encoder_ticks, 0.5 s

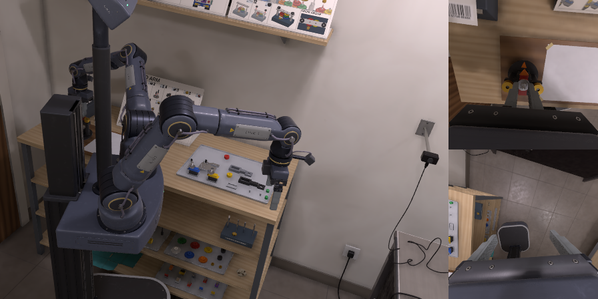R joints -16 31 -7 71 -16 82 13, 527 -188 360, 0 0 -100, 0 -100 0, 110. L joints 110 43 -41 72 47 66 -88, -280 605 141, 0 0 -100, 93 -36 0, 19. Torso joints 584. Base. Camera 272 -1218 1136, 7 85 -52, 99 -1 13
1865,2396,1966,2858,1863,2984,2191,110,3300,2538,1583,2863,2581,2795,1052,19,584,0,0,2048

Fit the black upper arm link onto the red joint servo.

1865,2396,1966,2858,1863,2984,2191,110,3193,2441,1546,2973,2537,2770,1150,34,584,0,0,2048
